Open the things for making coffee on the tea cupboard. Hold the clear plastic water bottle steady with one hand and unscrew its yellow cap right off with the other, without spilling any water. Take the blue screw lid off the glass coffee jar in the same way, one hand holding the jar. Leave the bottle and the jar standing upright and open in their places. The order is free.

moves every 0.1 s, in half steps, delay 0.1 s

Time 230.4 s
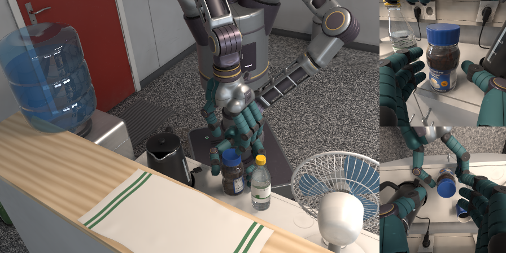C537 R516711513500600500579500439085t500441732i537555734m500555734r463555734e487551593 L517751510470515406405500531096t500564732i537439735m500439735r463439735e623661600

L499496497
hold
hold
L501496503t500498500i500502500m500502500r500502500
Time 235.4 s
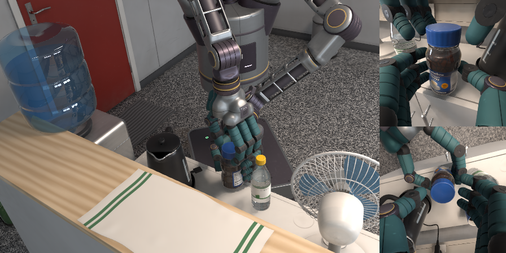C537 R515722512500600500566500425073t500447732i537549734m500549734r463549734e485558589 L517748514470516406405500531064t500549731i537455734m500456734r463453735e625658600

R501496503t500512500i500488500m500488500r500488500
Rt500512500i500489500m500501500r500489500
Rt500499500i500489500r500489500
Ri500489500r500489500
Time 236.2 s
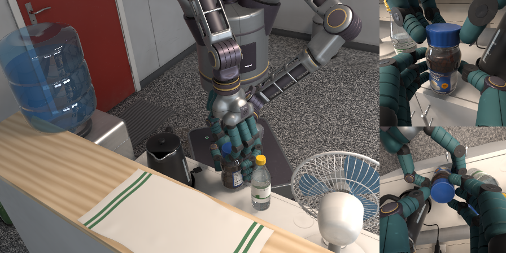C537 R515722512500600500566500425063t500454732i537527734m500545734r463527734e485558589 L517748514470516406405500531064t500549731i537455734m500456734r463453735e625658600

Rt500531490i500489495m500484496r500488495
Ri500490496m500483496
R503494503500496500500t500528491i500491497m500481496r500487496
R501494503500478500500
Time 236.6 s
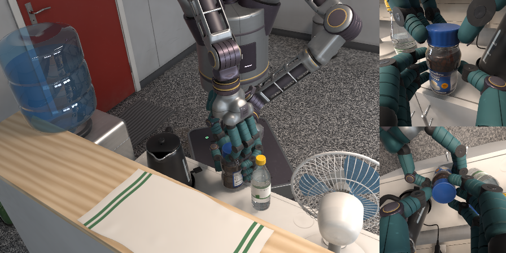C537 R515722512500600500566500425058t500459731i537524732m500545734r463527733e484558589 L517748514469516406405500531064t500549731i537454734m500456734r463453735e625658600

R502494501500456500500e464522486
R500494500500432500500
R498494499500414500500e434534482
R500494500501400498500
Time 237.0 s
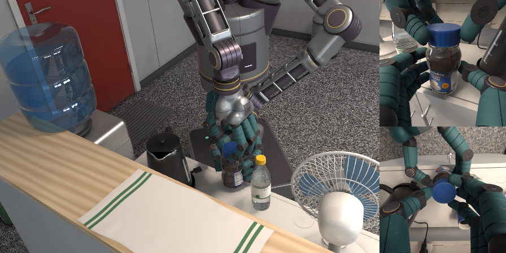C537 R515722512500600500588500453058t500459731i537524733m500545734r463526734e475561587 L517748514471516406404499529064t500549731i537455734m500456734r463453734e624659600

R501494498501396498500
R503494499499394497500
R503494499499394497500
R503494499499394497500
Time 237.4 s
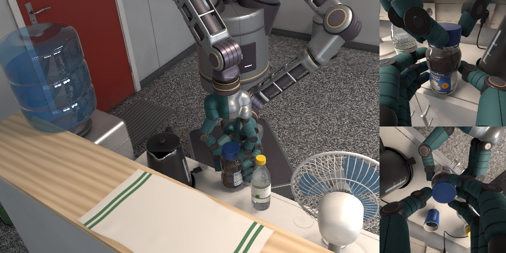C537 R514722512500600500596500526058t500459731i537524733m500545735r463526734e465566585 L517747514470516406405499530064t500549731i537455734m500456734r463453734e625658600

R503494497501396498500
R505494498499396497500
R504494500499396497500
R504494500498396499500
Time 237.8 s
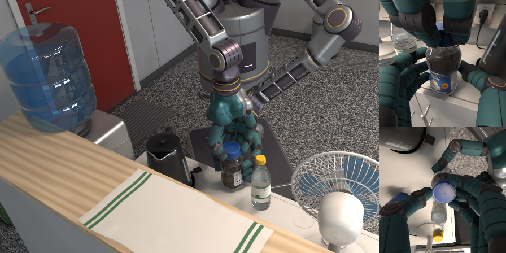C537 R515722511500600501551500586058t500460731i537524733m500546735r463527734e458571584 L517747514470516406405500530064t500549731i537455734m500456734r463453734e625658600

R504494500498396499500
R506494501499396497500
R506494501499396497500i500492498m500479495r500487495
R505494502499396497500
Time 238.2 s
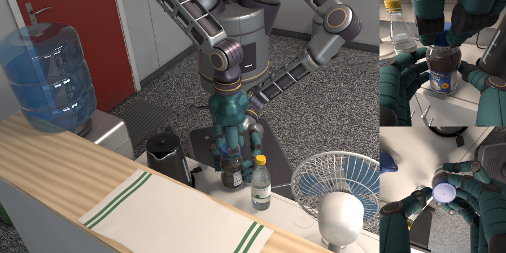C537 R515722511499600501476499597058t500460731i537524733m500546735r463527734e452577583 L517747514470516406405500531064t500549731i537455734m500456734r463453734e625658600

R505494502499396497500
R505494502499396497500
R505494502499396497500
R505494504499396497500
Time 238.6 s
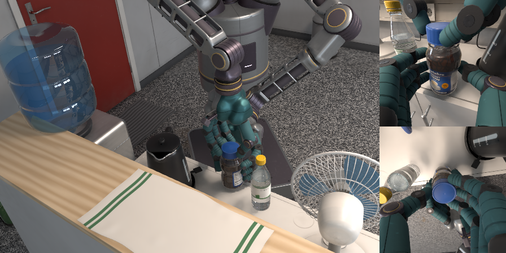C537 R516721511499600500415499553058t500460731i537524733m500546735r463527734e447582582 L517747514470516406405500531064t500549731i537455734m500456734r463453734e625658600

R505492504500396496500
R505492504500398496500
R505492504501400498500
R504494506501400498500
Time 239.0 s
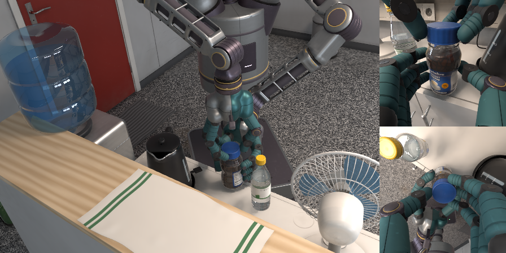C537 R516721512500600500402499481058t500460731i537524733m500546735r463527734e443586582 L517747514470517406405500531064t500549731i537455734m500456734r463453734e625658600

R505492504501400498500
R502492505501400498500
R502492505501402498500
R500494504501410498500e498518495
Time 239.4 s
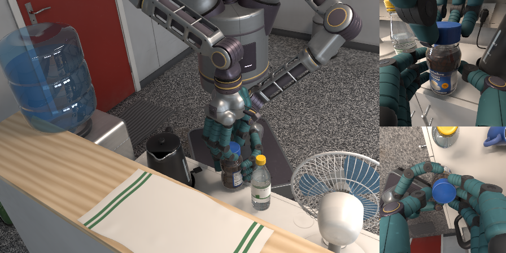C537 R516721512500600500440499420058t500460731i537524733m500546735r463527734e439590582 L517748514470517406405500531064t500549731i537455734m500456734r463453734e625658600

R500494504501424498500
R503490503500450500500
R503488503
hold
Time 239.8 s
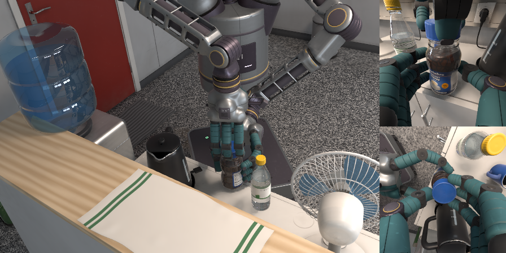C537 R516720512500600500484500401058t500460731i537524733m500546735r463527734e438591582 L517748514470516406405500531064t500549731i537455734m500456734r463453734e625658600

R503494503500502500500 Lm500513498r500517497
hold
hold
R503486503
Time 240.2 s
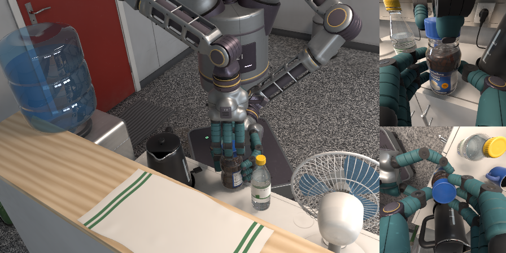C537 R515719512500600500484500401058t500460731i537524733m500546735r463527734e438591583 L517748514470516406405500531065t500549731i537455735m500456734r463453734e625658600

R503476503
R505468504
R505466504
R503470503 L503494499
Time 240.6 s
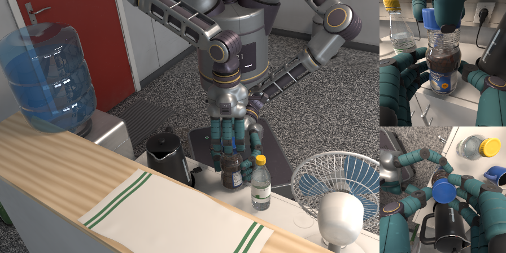C537 R516714512501600499484499401058t500460731i537524733m500546735r463527734e437588584 L516748515470516406405500531065t500549731i537455734m500456734r463453735e625658600

R501478503 L503494493
R500488504 L501494483
R502494505 L501498478
L501504483e496508500
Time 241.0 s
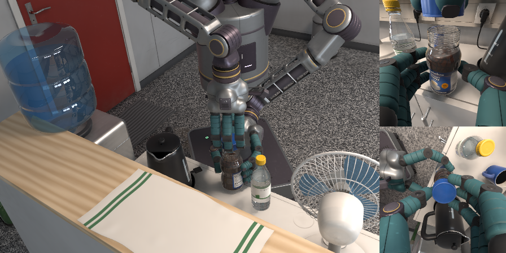C537 R516712512500600500484500401058t500460731i537524733m500546735r463527734e438587584 L517748511470515406405500531065t500549731i537455734m500456734r463453735e624658599

L500510491e497514503
L502508496
L502502501
hold
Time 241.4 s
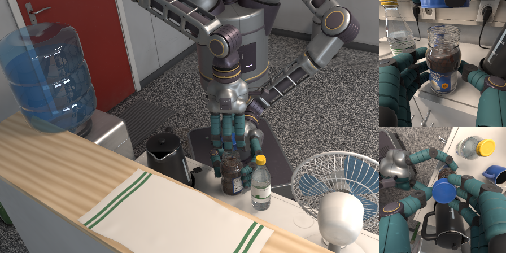C537 R516712512500600500484500401058t500460731i537524733m500546735r463527734e438587584 L516750509470515406405500531065t500549731i537455734m500456734r463453735e623660600

hold
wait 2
R503496503
hold
hold
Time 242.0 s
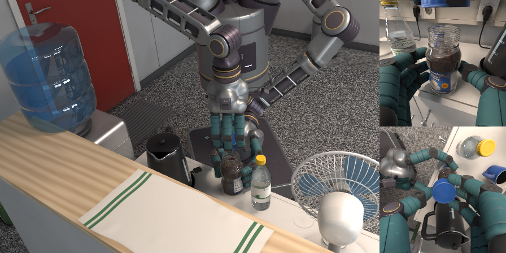C537 R516712513500600500484500401058t500460731i537524733m500546735r463527734e438587584 L516751509470516406405500531065t500549731i537455734m500456734r463453735e623660600

hold
R500484500 L501498503t500485497i500508499m500507499r500509499
R493472495 Lt500499500i500501500m500501500r500501500
R472460479 Lt500501500i500499500m500499500r500499500
R448462459 Lt500502500i500499500m500498500r500498500
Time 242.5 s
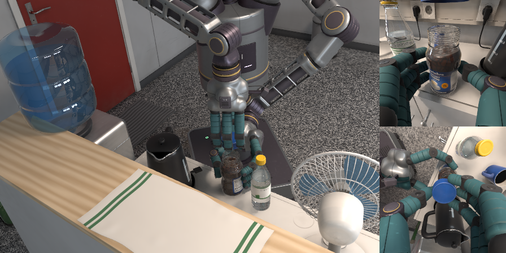C537 R515709512500600500484500401058t500460731i537524733m500546735r463527734e437585585 L516751509470516406405500531067t500550732i537454735m500455735r463452735e623660600

R420478438 Lt500501500i500498500m500498500r500498500
R407504428 Lt500502500i500497500m500497500r500497500
R414550433 Lt500508500i500490500m500490500r500492500
R435592449 L503496503t500512500i500489500m500488500r500491500
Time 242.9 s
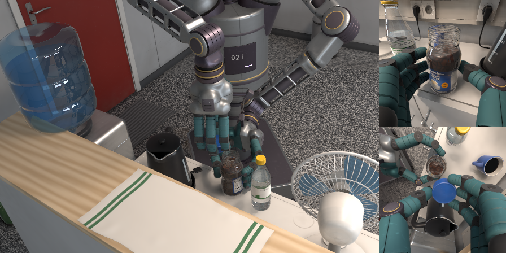C537 R498707499501600501484501401058t500460731i537524733m500546735r463527734e433591585 L516751510470516406405500531072t500553732i537451735m500452735r463449735e623660600

R464622473t500526492m500478494 L506494511t500508500
R487630490 L510492526
R500628500 L518486554
R503620503 L529482574500504500500
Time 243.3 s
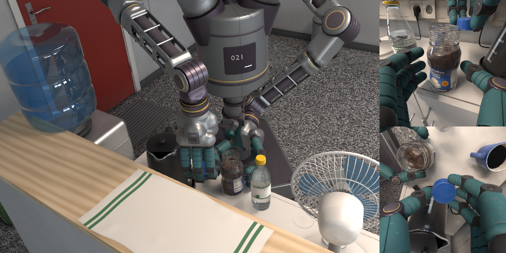C537 R491732493501600502484502401058t500460731i537524733m500546735r463527734e435607580 L518750513470516406405500531091t500561732i537441735m500442735r463442735e626659600

R503604503 L555476568500516500500e571458523
R503588503 L578472546501528498500e596420529
R503568503 L599472504503538497500e599392533
R503552503 L604472472503542497500e585378531
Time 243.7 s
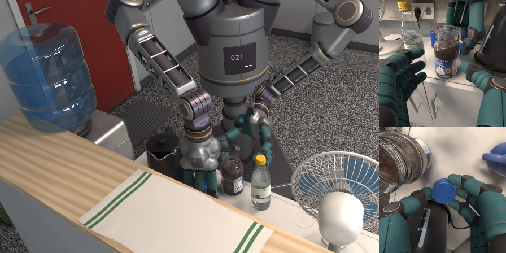C537 R491753493500600501484501401058t500460731i537524733m500546735r463527734e437619578 L529746525458518411409501542092t500561732i537441735m500441735r463441735e642645605

R501534503 L605472450503542497500e564390528
R501520503 L600476448506542496500e544412524
R501510503e505510498 L592478445504540495500e523430512
Re506514496 L586480440505538493500
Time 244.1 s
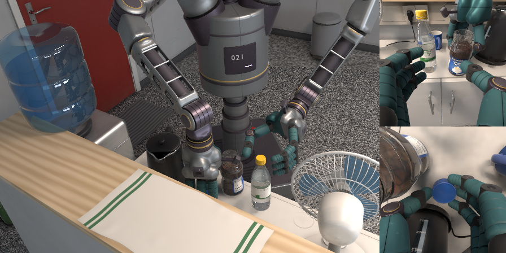C537 R491760493500600500484500401058t500460731i537524733m500546735r463527734e437622578 L548741515435520427425500567092t500561732i537441735m500441735r463441735e653626610

R501498503500500500500 L571484438505536493500
L540490435503532493500
L511498439502526495500
L488502458502514496500
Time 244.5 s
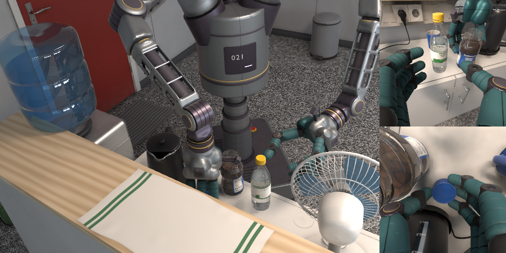C537 R491760493500600500484500401058t500460731i537524733m500546735r463527734e437622578 L559739504418525448446500584092t500561732i537441735m500441735r463441735e644622604

L485502476
R501496503
hold
hold
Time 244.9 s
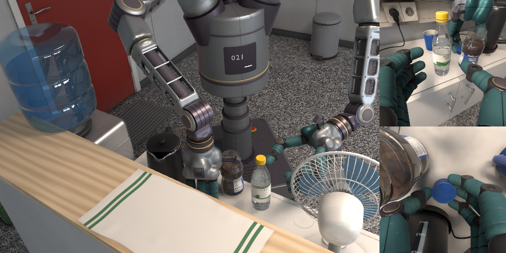C537 R491760493500600500484500401058t500459731i537524733m500545734r463527734e437622578 L557740499417526451449499586092t500561732i537441735m500441735r463441735e641624602

hold
Rt500520494i500495498m500483496r500491497 L488500493t500497500i500503500m500503500r500503500
Rt500507498i500498499m500494499r500497499 L475506482i500502500m500502500r500502500
R499498502t500499500i500501500m500501500r500501500 L452514470t500488499i500506499m500506499r500506499
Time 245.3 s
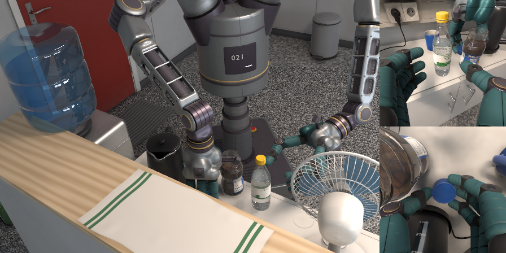C537 R491760493500600500484500401058t500459731i537524733m500546735r463527734e437622578 L556741498417526450449500586090t500561732i537442735m500442735r463442735e639625601

Rt500499500i500501500m500501500r500501500 L440518463t500498500i500501500m500501500r500501500
Rt500499500i500502500m500502500r500502500 L437516464t500490498i500506499m500506499r500506499
Rt500498500i500503500m500502500r500502500 L448512470t500503500i500501500m500500501r500500501
Rt500495500i500509501m500505500r500508500 L465508480m500500501r500500501
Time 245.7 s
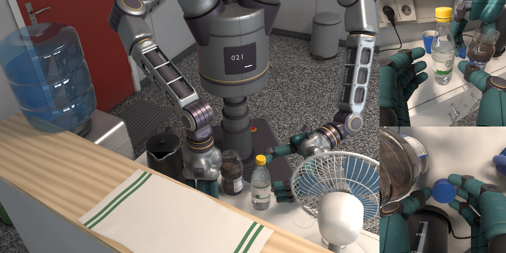C537 R491760493500600500484500401063t500457732i537525733m500548735r463529734e437622578 L544745490416526451450499586078t500553731i537446734m500446734r463446734e630632597

R501496503t500487500i500520501m500511500r500519500 L480502487t500505501i500498500m500498500r500498500
Ri500527501m500511500r500524500 L491500496
R503494503t500493500i500519501m500506500r500516500
R501488503i500509500m500501500
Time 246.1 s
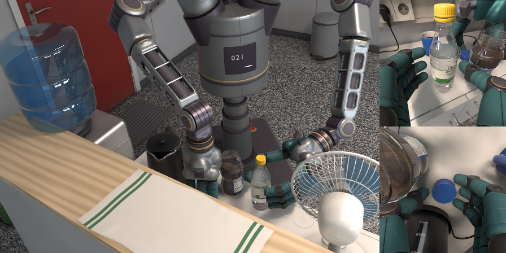C537 R491760493500600500484500401083t500446732i537548734m500558735r463549734e437622578 L540746488417526451449500586083t500557732i537445734m500445734r463445735e628634596

R501478503m500497500
R501464503m500496500
R501454503m500495500 Le485506494
R500446500m500495500
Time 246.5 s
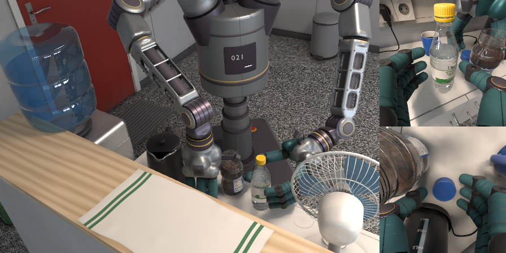C537 R491756493500600500484500401082t500446732i537552734m500556735r463552734e436618579 L540746488417526450448500586084t500557732i537445734m500445734r463445734e628633596

R501446503
R501464503
hold
hold
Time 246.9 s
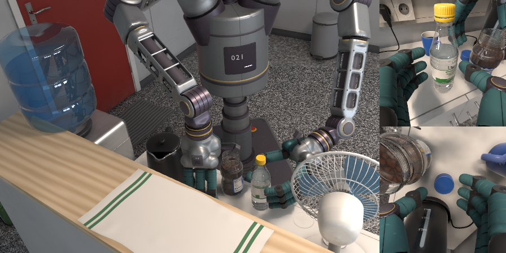C537 R491747493500600500484500401078t500446732i537552734m500552735r463552734e435614579 L540746488417526450449500586084t500557732i537445734m500445734r463445734e627633596

L499496502
hold
hold
hold
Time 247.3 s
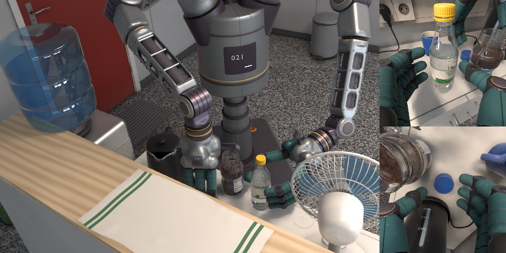C537 R491748493500600500484500401078t500446732i537552734m500552735r463552734e435614579 L540746488417526450448500586084t500557732i537445734m500445734r463445734e627633596

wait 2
R501490503t500505501i500495501m500494500r500495501 L500494504t500495500i500505500m500505500r500505500
R501484503t500511501i500490501m500489500r500490501 Lt500489500i500511500m500511500r500511500
R501470503t500512500i500489500m500488500r500489500 Lt500488500i500512500m500512500r500512500
R501460503t500513500i500487500m500488500r500488500 Lt500488500i500512500m500512500r500512500
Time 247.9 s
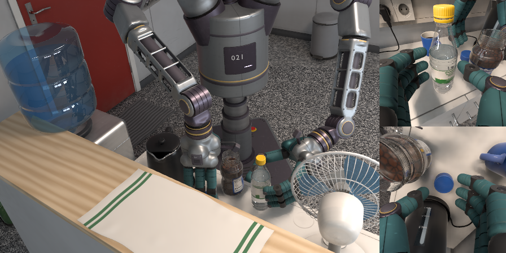C537 R491746493500600500484500401061t500454732i537544735m500543735r463544735e435613579 L540746488417526450448500586067t500549732i537454734m500454734r463454735e628632596

R502444501500504500500t500513500i500487500m500488500r500487500 Lt500488500i500512500m500512500r500512500
R503434503500512500500t500504499i500498500m500498500r500498500 Lt500499500i500499500m500499500r500499500
R505428502500526500500t500513496i500494498m500493498r500493498 Lt500490497i500501499m500502499r500504498
R505424502502540501500t500503500i500497500m500497500r500496500 Lt500479493i500506498m500507497r500509497
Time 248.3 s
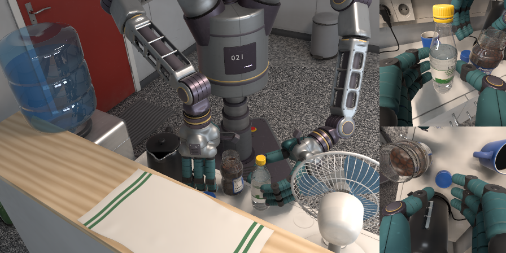C537 R492733493500600499475499403042t500464731i537535734m500534734r463535734e433604581 L540746488417526450449500586058t500545732i537459734m500458735r463457735e628633596

R507424503502558501500t500508498i500494499m500495499r500494499 L502498501t500472490i500512496m500514496r500515496
R508424501502574501500t500498502i500500501m500500501r500500501 Li500512497r500515496
R511426500503588499500t500502500i500499500m500498500r500499500 Lt500474492i500514497m500516496r500518496
R511428500503596499500t500497502m500500501r500500501
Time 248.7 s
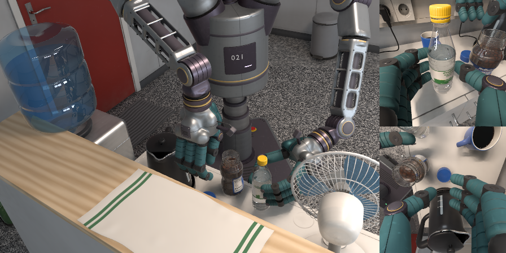C537 R493719493500600499430500428034t500468731i537531734m500531734r463531734e435593583 L540746488417526450449500586052t500540730i537461733m500459734r463458734e628633596

R514428502502600501500t500498501e536448503
R517428501502602501500e540446503
R522428501500602500500t500499500
R522430501500602500500
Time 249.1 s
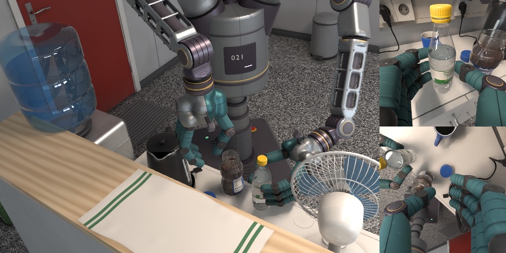C537 R496705493500600500400500495036t500467732i537531734m500531735r463531735e441581585 L540746488417526450449500586052t500541730i537462734m500460734r463459734e628633596

R527434503502602501500
R532434501502602501500
R539440500501600503500
R544446500501598503500
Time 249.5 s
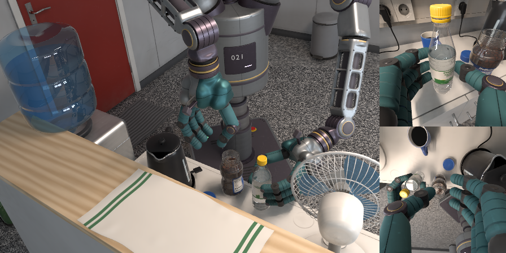C537 R502692493501600500424500564036t500467732i537531734m500531735r463531735e449571586 L540746488417526450449500586052t500541730i537462734m500460734r463459734e628633596

R552456501501598503500
R559468500499598502500
R564480500499596502500
R565490501499596502500
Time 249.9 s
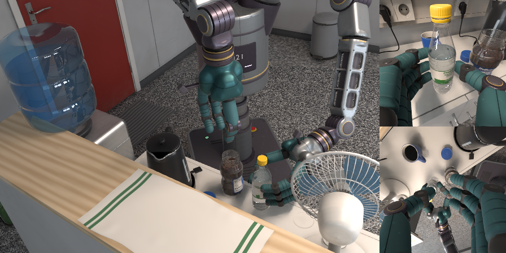C537 R514685492500600500485500599036t500466732i537531734m500531735r463531735e460567586 L540746488417526450449500586052t500541730i537462734m500460734r463459734e628633596

R565498501499596502500
R565504501499596502500
R564508500499596502500
R557514499499598502500
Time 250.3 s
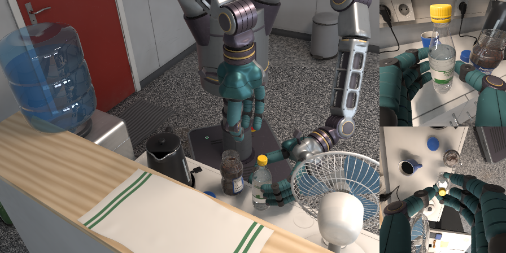C537 R527686491500600501554499584036t500466732i537531734m500531735r463531735e473566584 L540746488417526450448500586052t500541730i537462734m500460734r463459734e628633596

R552520501499598502500e568514491
R543524502497598501500
R534528502497598501500
R523530502497596501500
